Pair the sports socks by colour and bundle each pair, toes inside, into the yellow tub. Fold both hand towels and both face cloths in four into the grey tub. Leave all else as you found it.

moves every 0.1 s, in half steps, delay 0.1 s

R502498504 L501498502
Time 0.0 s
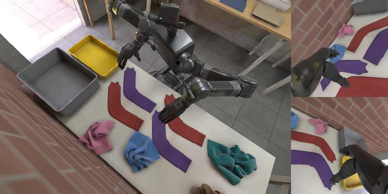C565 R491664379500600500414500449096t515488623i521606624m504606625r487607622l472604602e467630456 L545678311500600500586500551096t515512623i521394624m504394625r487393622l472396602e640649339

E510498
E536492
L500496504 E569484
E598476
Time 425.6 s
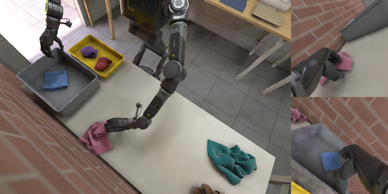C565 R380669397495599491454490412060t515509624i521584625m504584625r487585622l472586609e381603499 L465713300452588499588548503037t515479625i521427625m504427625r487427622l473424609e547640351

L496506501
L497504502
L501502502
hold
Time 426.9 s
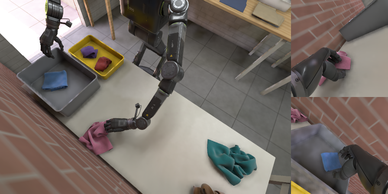C565 R380669397495599491454490412060t515509624i521584625m504584625r487585622l472586609e381603499 L464715300452588499588548503038t515480624i521427625m504427625r487427622l473424609e545642351

L489498499499500508500t500495499r500505500l500505500
L489498499499500508500t501491499i500504500m500502500l500505500
L489500499501500507500t501487497i500506499m500503499r500504500l500504500
L489498499501500507500t500501500i500501500m500501500r501500500l499500500
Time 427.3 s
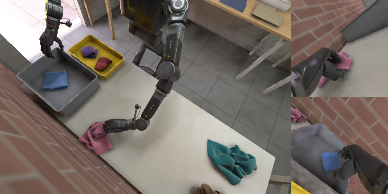C565 R380669397495599491454490412060t515509624i521584625m504584625r487585622l472586609e381603499 L462715299447585498585553503029t516473624i521430625m504429625r487431622l473429609e541646353

L493498501t500499500i500502500m500501500r500503500l500503500
L497500502t500490498i500506499m500503500
Lt502476492i500513497m500507498
L498500504t503472488i499515495m500509497r500502500l500502500
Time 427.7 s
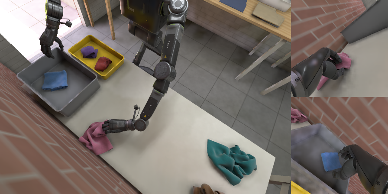C565 R380669397495599491454490412060t515509624i521584625m504584625r487585622l472586609e381603499 L460715299445584498584555503016t516465622i521436624m504432625r487434622l473432610e537649355

Lt502480491i499512496m500508498r500503500l500504500
L498500504t502488495i500510497m500506499r500504500l500504500
L498498501t502490496i500512496m500504500r500504500l500504500
L497498502t502489495i500513496m500505499r500504500l500504500
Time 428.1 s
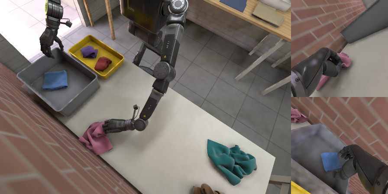C565 R380669397495599491454490412060t515509624i521584625m504584625r487585622l472586609e381603499 L459716300445584498584555503000t516449617i521441623m504440623r487438622l473436610e536649356

L498498504t502488494i499512496m500505499r500504500l500504500
Lt502490496r500504500l500503500
L500498503t502493497i499510497m500502500r500503500l500503500
Lt500518508i500497502m500497503r500498500l500498500
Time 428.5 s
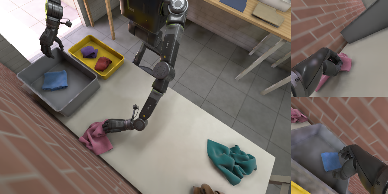C565 R380669397495599491454490412060t515509624i521584625m504584625r487585622l472586609e381603499 L459716300445584498584555503000t515447617i521443624m504443622r487442622l473440610e536649356

Lt500516507i500500502m500500503r500499500l499500500
Lt501510504i500499500m500497501r500502500l500502500
L504496502t501490497i500506498m500502499r500505500l500505500
L507496502t503475489i499513494m501506497
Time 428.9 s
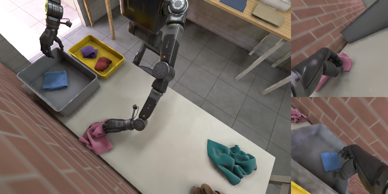C565 R380669397495599491454490412060t515509624i521584625m504584625r487585622l472586609e381603499 L458716300445584498584555503003t515460623i521442625m504442625r487443622l473441610e535649356

Lt504470485i499516494m501509497
Lt504476487i499515494
Lm500505498
Lt505479488i499517493m500506498r500501500l500501500
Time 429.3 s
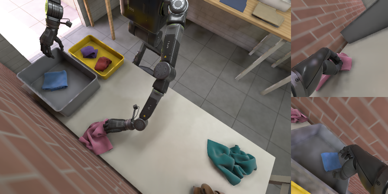C565 R380669397495599491454490412060t515509624i521584625m504584625r487585622l472586609e381603499 L459716300445584498584555503000t514449620i520443625m504446624r487446622l473444610e537649355

Lt500507505i501504501m500502502r500505500l500506500
Lr500505500
Lt501503503i501506500m500504501r500505500l500505499
Lt500499500i500509498m500506499
Lm500506499l500501500
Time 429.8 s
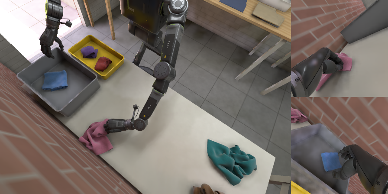C565 R380669397495599491454490412060t515509624i521584625m504584625r487585622l472586609e381603499 L459716300445584498584555503000t515455625i521445627m504448626r487452622l473451609e537649355

Lt502485494i499513495m500506497
Lt504471487i498518492m501509495
L501496502t503475490i498515494m501507496l500499500
L503492500500498500500t503489496i500508497m500500498r500495500l499495500
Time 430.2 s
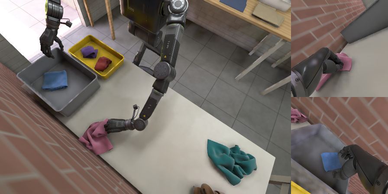C565 R380669397495599491454490412060t515509624i521584625m504584625r487585622l472586609e381603499 L459716300445584498584555503000t513453624i519447626m504451626r487453622l473451609e537649355

L503488500500496500500t502503499i501500499m500496499r500493500l499494500
L503486500500494500500t501511500i499492500m500492501r500490500l500489500
L503486500t500507500i499500499m500498500r500497500l500497500
L503488500498496501500t500510501i500496499m500495500r500495500l500494500
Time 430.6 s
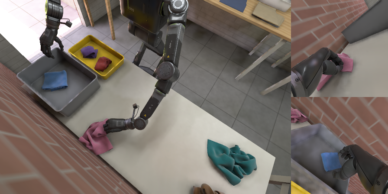C565 R380669397495599491454490412060t515509624i521584625m504584625r487585622l472586609e381603499 L459714300445584497584555505000t515458624i522443626m504445626r487444622l472442609e541646354

L502490499498496501500i499498499l500497500
L502490499500494500500t500509500i500492500m500491500r500491500l500493500
L503490498t500504500i500496500m500496500r500496500l500496500
L503494498500496500500t500507500i500493500m500493500r500493500l500492500
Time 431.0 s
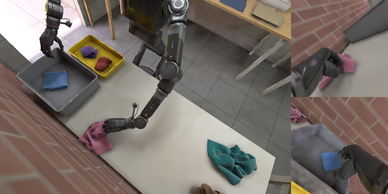C565 R380669397495599491454490412060t515509624i521584625m504584625r487585622l472586609e381603499 L460712299445584495583555508014t515468624i521439625m504439625r487438622l472437609e544644352

L502498499500496500500t500503500i500497500m500497500r500497500l500496500
L502498499500494500500t500508500i500492500m500492500r500492500l500492500
L503498498t500504500i500497500m500497500r500497500l500497500
L505498496500496500500t500508500i500493500m500493500r500492500l500493500
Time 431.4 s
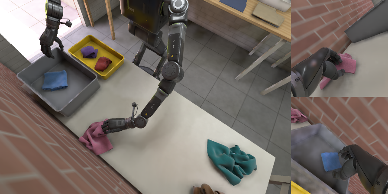C565 R380669397495599491454490412060t515509624i521584625m504584625r487585622l472586609e381603499 L460712298446584493583555511027t515474624i521432625m504432625r487431622l472429609e546644352

L503498498500496500500t500503500i500497500m500497500r500497500l500497500
L503498498500494500500t500508500i500492500m500492500r500493500l500493500
L502498496t500503500i500497500m500497500r500497500l500497500
L502498496500496500500t501507500i500493500m500493500r500493500l500493500
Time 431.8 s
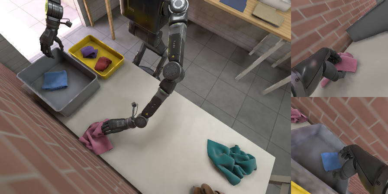C565 R380669397495599491454490412060t515509624i521584625m504584625r487585622l472586609e381603499 L460712297446584491583555513041t514481624i521425625m504425625r487425622l472423610e547643352

L502500496500496500500t501503500i500497500m500497500r500497500l500497500
L503500495498494501500t500507500i500494500m500494500r500494500l500494500
L503500495498494501500t500503500i500497500m500497500r500497500l500497500
L503500495500496500500t500506500i500494500m500494500r500494500l501497500
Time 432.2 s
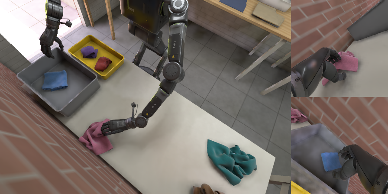C565 R380669397495599491454490412060t515509624i521584625m504584625r487585622l472586609e381603499 L460713296446584489582555516052t515487624i521420625m504419625r487419622l472416610e547644352

L503500498500496500500l500496500
L502498499500498500500
hold
Lt500501500
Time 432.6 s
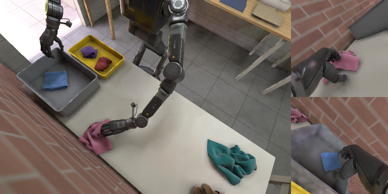C565 R380669397495599491454490412060t515509624i521584625m504584625r487585622l472586609e381603499 L461713295446584488582555518061t515491624i521415625m504415625r487415622l472412609e547644352

hold
L502492506501498494500t500499500i500501500m500501500r500501500l499499499
L501484514502494486500t500499500
L502476519505492481500t500498500r500505500l500503500
L502478522505492478500t500491500i500504500m500502500r500506500l500506499
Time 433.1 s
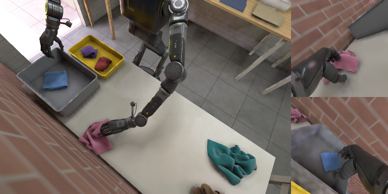C565 R380669397495599491454490412060t515509624i521584625m504584625r487585622l472586609e381603499 L461712296451586488584551520061t515491624i521415625m504415625r487415622l472413610e550641351

L501482520505492478500t500499500i500501500m500501500r500503500l500499499
L501488517505492478500t500492500i500505500m500503500r500504500l500503498
L500492516505492478500t500501500i500502500r500499500l500498499
L498494514507492479500t500497500m500501500l500501500
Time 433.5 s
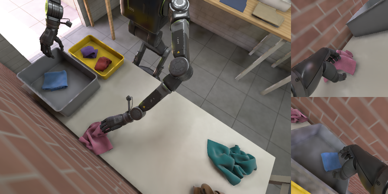C565 R380669397495599491454490412060t515509624i521584625m504584625r487585622l472586609e381603499 L461709300465593489589536527054t515486625i521418625m504417625r487420622l473417610e551630348

L499498511508494478500t500503500m500501500l500499500
L497504510509494475500t500502500m500501500
L496508508507494477500
L496514508507496477500
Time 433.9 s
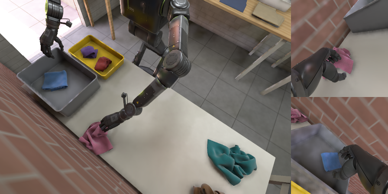C565 R380669397495599491454490412060t515509624i521584625m504584625r487585622l472586609e381603499 L461709302481598494592520533052t515486625i521420625m504419625r487419622l473417609e542619347

L497518505507496479500
L498520504505496483500
L502520503504496489500e485520504
L502516503
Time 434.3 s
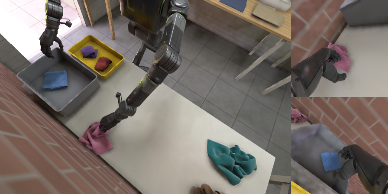C565 R380669397495599491454490412060t515509624i521584625m504584625r487585622l472586609e381603499 L461713303495600498593505537052t515487625i521420625m504419625r487419622l473417609e532616349

L503512500
L501512502
L503512500
L503512500e504522499
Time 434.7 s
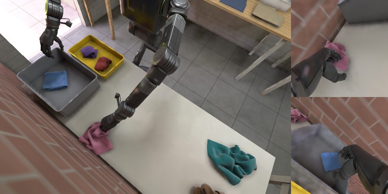C565 R380668397495599491454490412060t515509624i521584625m504584625r487585622l472586609e381603499 L461716303497600499593503538052t515487625i521420625m504420625r487419622l473417609e531619349

L504512502e504518499
L504512502
hold
hold
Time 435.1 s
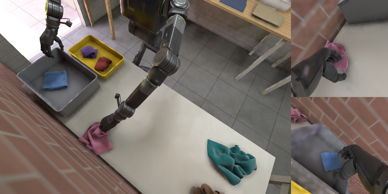C565 R380669397495599491454490412060t515509624i521584625m504584625r487585622l472586609e381604499 L461717303496600498593504538051t515487625i521420625m504421625r487419622l473417609e532621349

L506508501500500503500i499499501r500501500
L507504499499500506500t500498500i499501501m500501501r500502500l500502500
L506504498498500507500t500495500i500502500r500507500l500506500
L503506498498500507500t500498500r500502500l499502500
